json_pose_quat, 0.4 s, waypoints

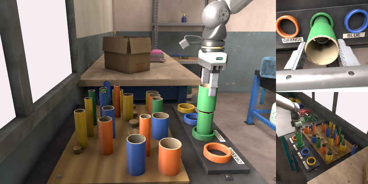R 471 74 175, -1 -1 -100, 0 -100 1, 57. Base. Camera 723 696 363, -4 -95 -30, -100 4 0
{"arm": {"position": [0.471, 0.074, 0.175], "rotation": [0.003, 1.000, 0.002, -0.003], "gripper": 0.057}, "base": [0.000, 0.000, 0.000]}

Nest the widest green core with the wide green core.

{"arm": {"position": [0.470, 0.075, 0.129], "gripper": 0.055}}
